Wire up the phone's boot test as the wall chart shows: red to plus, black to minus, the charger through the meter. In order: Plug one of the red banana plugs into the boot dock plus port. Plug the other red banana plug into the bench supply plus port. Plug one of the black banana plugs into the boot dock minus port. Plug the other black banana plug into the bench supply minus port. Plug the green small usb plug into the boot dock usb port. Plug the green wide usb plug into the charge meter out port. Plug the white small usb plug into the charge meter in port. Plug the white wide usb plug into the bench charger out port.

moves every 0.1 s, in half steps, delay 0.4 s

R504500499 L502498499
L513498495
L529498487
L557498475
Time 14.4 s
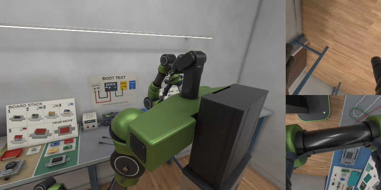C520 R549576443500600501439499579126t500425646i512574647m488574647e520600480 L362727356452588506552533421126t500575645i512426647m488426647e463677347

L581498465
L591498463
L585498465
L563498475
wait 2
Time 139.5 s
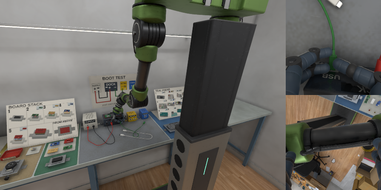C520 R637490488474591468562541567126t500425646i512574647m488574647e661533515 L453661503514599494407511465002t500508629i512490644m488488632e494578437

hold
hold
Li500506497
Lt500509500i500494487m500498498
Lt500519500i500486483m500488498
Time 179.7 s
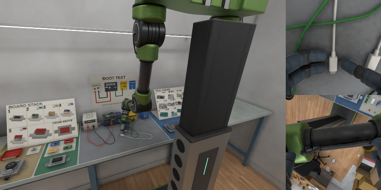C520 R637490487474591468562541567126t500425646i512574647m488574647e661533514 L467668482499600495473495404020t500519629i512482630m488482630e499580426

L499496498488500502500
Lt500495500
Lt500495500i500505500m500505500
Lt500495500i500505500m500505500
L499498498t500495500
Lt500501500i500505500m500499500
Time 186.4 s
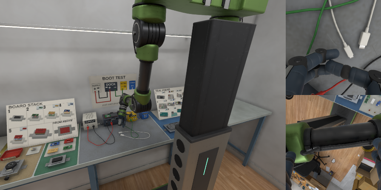C520 R637490487474591468562541567126t500425646i512574647m488574647e661533514 L460657484497600494471493405000t500498622i512501640m488495630e499580426

L498498477511468502500i500498499
hold
L499500498
hold
hold
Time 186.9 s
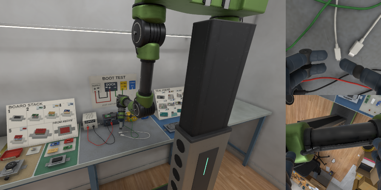C520 R637490487474591468562541567126t500425646i512574647m488574647e661533514 L460657476493599509513510401020t500519629i512482631m488482631e503582414

L499512496497498497500
L499528496492496494500
L499540498488492491500
L498542501486492490500
L499540503486492490500
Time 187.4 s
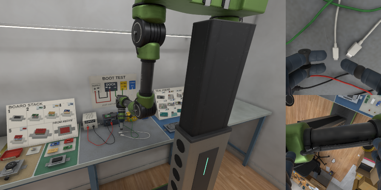C520 R637490488474591468562541567126t500425646i512574647m488574647e661533514 L460657476493599510516511402021t500520629i512482631m488482631e503582414

L498534501486494490500
L499526498487496492500
L499518498490498495500
L499512498
L499508498497500497500
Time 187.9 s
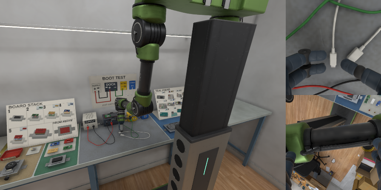C520 R637490487474591468562541567126t500425646i512574647m488574647e661533514 L460664476498600501521502402021t500520629i512482631m488482631e498581423

hold
hold
L499502498500500500500
Lt500501501
hold
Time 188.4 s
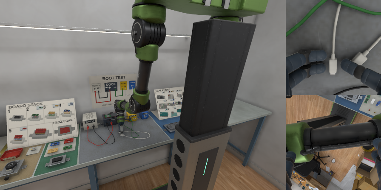C520 R637490487474591468562541567126t500425646i512574647m488574647e662533514 L460668476501600495522495403020t500519629i512482631m488482631e496580427

L499500496
hold
Lm500499500
Lt500498500i500502500m500502500
L499500498497500499500t500495500i500505500m500505500
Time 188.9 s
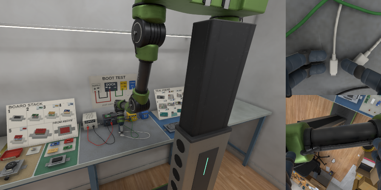C520 R637490487474591468562541567126t500425646i512574647m488574647e661533514 L460668476501600495522495403021t500520630i512482631m488482631e496580427

Lt500495500
L497500499496500499500t500495500i500505500m500505500
Lt500495500i500505500m500505500
Lt500495500i500505500m500505500
Lt500500499i500505500m500500501
Lt500499500i500501500m500501500
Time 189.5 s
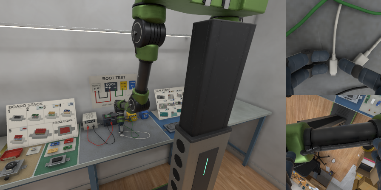C520 R637490487474591468562541567126t500425646i512574647m488574647e661533514 L460668476502600494522494403011t500515630i512486631m488486631e495580428

L499502498t500495497i500503498m500504498
hold
hold
hold
hold
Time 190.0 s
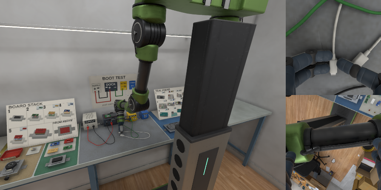C520 R637490487474591468562541567126t500425646i512574647m488574647e661533514 L460668476502600493522493403006t500512629i512490630m488488631e495580428

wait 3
L499498498504500501500
L499496496507502502500
L499490496510502503500
L501484496510502505500
L501478496511504507500
L501474496513504506500
L501470496513504506500t500497498i500501499m500504498
L501470496513504506500t500496498i500502499
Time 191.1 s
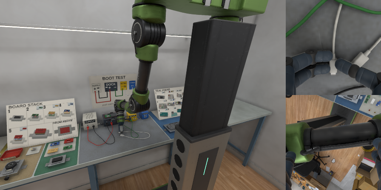C520 R637490487474591468562541567126t500425646i512574647m488574647e661533514 L460667476500600496521496402003t500510628i512491630m488489631e497580425

L499472498511502507500
L499478498508502506500t500495498m500505498
Lt500495497i500502499m500506497
Lt500494497m500507497
Li500502499m500508496
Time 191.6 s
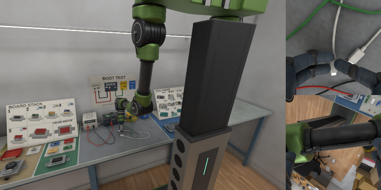C520 R637490487474591468562541567126t500425646i512574647m488574647e661533514 L460662476496600505519505402001t500510628i512493629m488489631e501581418

Lt500493496i500502499
Lm500509495
Lt500493496i500502500m500510495
L499498496t500492495i500502499m500511494
L499496496i500502499
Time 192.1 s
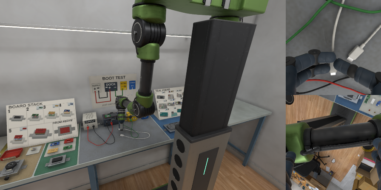C520 R637490487474591468562541567126t500425646i512574647m488574647e661533514 L460660476494600508518508402000t500509628i512496628m488488631e502581417

L499494496t500491494i500502499m500512493
L499494498i500502499
L499494498
Lt500490494i500503499m500514492
L499496498
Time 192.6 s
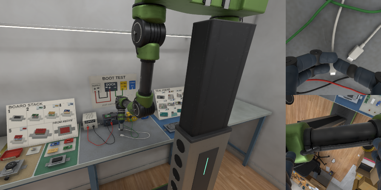C520 R637490487474591468562541567126t500425646i512574647m488574647e661533514 L460659476494600507518508402000t500508628i512498627m488488632e502581416

Lt500489493
Lt500488492i500503498m500515491
hold
hold
Lt500489494i500501503m500516490
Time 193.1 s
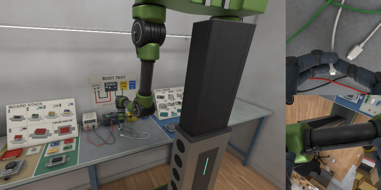C520 R637490487474591468562541567126t500425646i512574647m488574647e661533514 L460658476494600507518508402000t500508628i512499627m488488632e502581416

Li500488507
Li500488507
Li500487507
Li500487506
Li500487505
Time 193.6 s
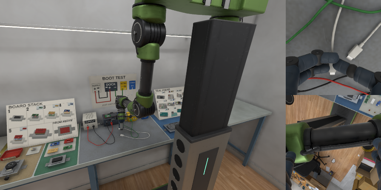C520 R637490487474591468562541567126t500425646i512574647m488574647e661533514 L460658476494600507518508402000t500508629i512499628m488488632e502581416

Li500491504
hold
hold
Li500506502
hold
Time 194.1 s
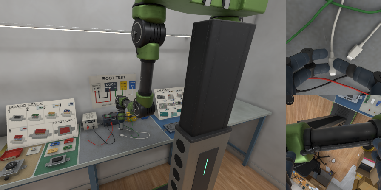C520 R637490487474591468562541567126t500425646i512574647m488574647e661533514 L460658476494600507518508402007t500508629i512479638m488488632e502581416

Li500507502
Li500507502
Li500507501
Li500509500
Li500510498
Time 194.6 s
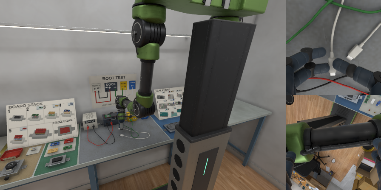C520 R637490487474591468562541567126t500425646i512574647m488574647e661533514 L460658476494600507518508402006t500508629i512482642m488488632e502581416

hold
Li500511497
hold
Li500509497
hold
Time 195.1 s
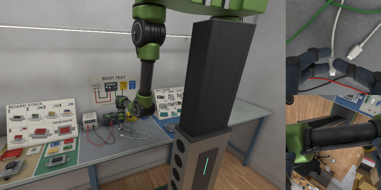C520 R637490487474591468562541567126t500425646i512574647m488574647e661533514 L460658476494600507518508402002t500508629i512489643m488488632e502581416

Li500507497
Lm500513492
L497498499503502501500
L498494501505502502500
L497488503507502502500
L494484508508502504500
L497480516505508502500
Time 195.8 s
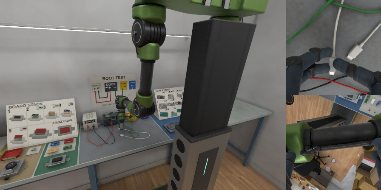C520 R637490487474591468562541567126t500425646i512574647m488574647e661533514 L460658476494600508518509402002t500508630i512490644m488488632e502581416

L504480524503516501500
L517484534499532498500
L531488544496548495500
L543494550493560492500
L550496552488568491500
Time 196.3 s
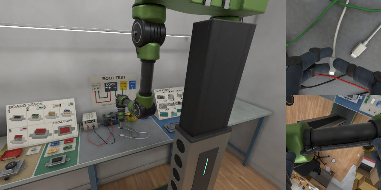C520 R637490487474591468562541567126t500425646i512574647m488574647e661533514 L459655479493599512514513402002t500508630i512490644m488488632e503581415

L554498551488570491500
L553498553490572491500
L555500553493572492500
L553498553494572494500
L555498553494574496500
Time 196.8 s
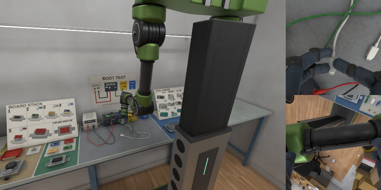C520 R637490487474591468562541567126t500425646i512574647m488574647e661533514 L469654490502600507471507405002t500508630i512490644m488488632e501581422

L555498553494574496500
L555502553494574496500
L554506555494572496500
L546512552495564498500
L535518545496550499500
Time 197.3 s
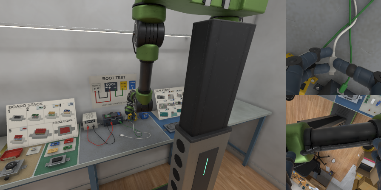C520 R637490487474591468562541567126t500425646i512574647m488574647e661533514 L479654499507600500431505427002t500508630i512490644m488488632e502580429

L522524532497534499500
L508526523
L500526513
L496520508
L497514503
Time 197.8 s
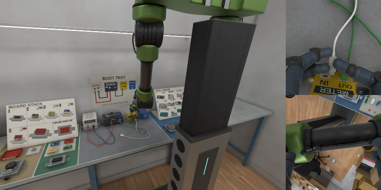C520 R637490487474591468562541567126t500425646i512574647m488574647e661533514 L488657509507599492408503461002t500508630i512490644m488488632e504578437

hold
hold
hold
hold
L495500504497502497500
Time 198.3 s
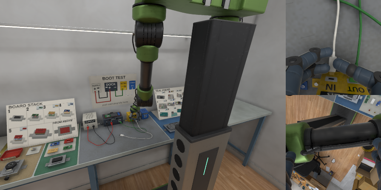C520 R637490487474591468562541567126t500425646i512574647m488574647e662533514 L488661512507599492407504464002t500508630i512490644m488488632e503577440

L491500512495504491500
L490498514
L491498512
L494498508
L498498505
L497498503
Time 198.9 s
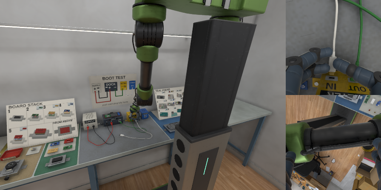C520 R637490487474591468562541567126t500425646i512574647m488574647e661533514 L487661513510599490407506465002t500508630i512490644m488488632e503576443

hold
hold
hold
hold
L497498503
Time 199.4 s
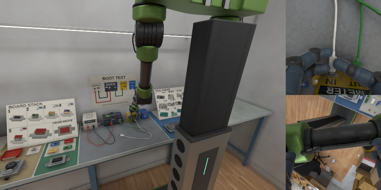C520 R637490487474591468562541567126t500425646i512574647m488574647e662533514 L487661514511599489406507465001t500508629i512490644m488488632e502575445

L498498505
L495496510
L494496513
L493496515
L493496517
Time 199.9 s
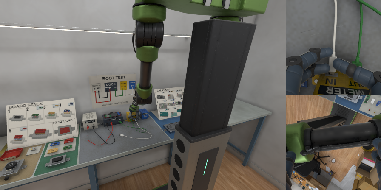C520 R637490487474591468562541567126t500425646i512574647m488574647e661533514 L487661514511599489406507465001t500508629i512490644m488488632e502575445

L492496520
L492496520m500511494
L492496518
Lm500511493
Li500509496
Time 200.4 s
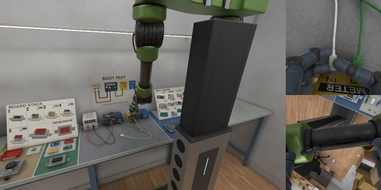C520 R637490487474591468562541567126t500425646i512574647m488574647e661533515 L486661515511599489406507465002t500508629i512490644m488488632e502574447

hold
Lm500510495
hold
L496496508
L499496503
L499496498
L501496496
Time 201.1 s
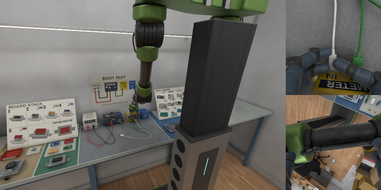C520 R637490487474591468562541567126t500425646i512574647m488574647e661533515 L486661516511599489406507466002t500508629i512489645m488488632e502574448

L502496493
hold
hold
hold
hold
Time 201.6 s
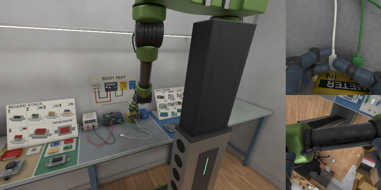C520 R637490488474591468562541567126t500425646i512574647m488574647e661533515 L486661516511599489406507465002t500507629i512489644m488488632e502575447

Li500508497
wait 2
Lt500519500i500486483m500488498
Lt500522500i500484483m500486497
Lt500523500i500482481m500485498
L499500498t500507500i500492496m500495500
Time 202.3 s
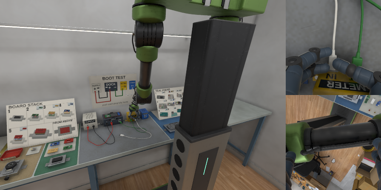C520 R637490487474591468562541567126t500425646i512574647m488574647e662533514 L486660516511599490407507465001t500507629i512490644m488488633e502575446

Lt500498501i500500503m500500501
Lt500495501m500502501
Lm500502500
hold
L499496496m500501500
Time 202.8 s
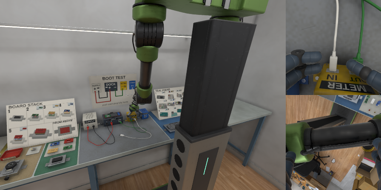C520 R637490487474591468562541567126t500425646i512574647m488574647e662533514 L486660516511599490406507465036t500528629i512474626m488475630e502575446

L501490491
L502480489
L503472486
L503468486
L503470484
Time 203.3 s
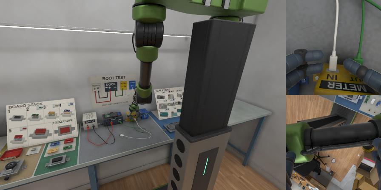C520 R637490487474591468562541567126t500425646i512574647m488574647e662533514 L486660516511599490406507465029t500524630i512477630m488477630e502575446

L502476489
L501486491
hold
hold
L499498498
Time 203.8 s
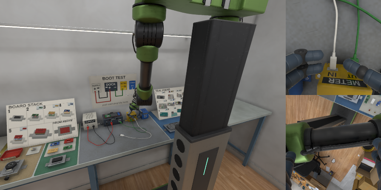C520 R637490487474591468562541567126t500425646i512574647m488574647e662533514 L487654513511599490406507465029t500524630i512477630m488477630e503577441

hold
L497498497
L489498493t500497499i500502500m500502500
L477500489t500499500i500500501m500501500
L457498481501500502500t500496498i500502499m500503499
L440498475503500503500t500501500i500501500m500500501
L428496471506500506500m500499500
L425498467506502506500m500499500
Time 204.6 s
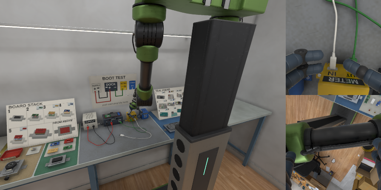C520 R637490487474591468562541567126t500425646i512574647m488574647e662533514 L487654513511599490406507465027t500522629i512478630m488478630e502577440

L423496468507502508500
L423496468507502508500
L423496468508500510500
L422498473508500510500
L425510476508500510500
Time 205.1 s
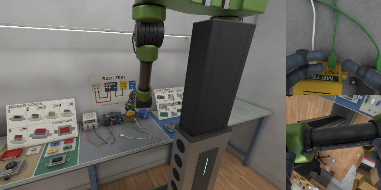C520 R637490487474591468562541567126t500425646i512574647m488574647e662533514 L474654508508599492406505466027t500523629i512479630m488478630e500579434

L433522484507500508500
L452540490506500506500
L471550496
L487548498
L493536498
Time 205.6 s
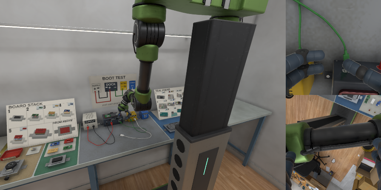C520 R637490487474591468562541567126t500425646i512574647m488574647e661533514 L459654503502600497406501466027t500523629i512479630m488479630e499580430

L497522499
hold
hold
L499500496
hold
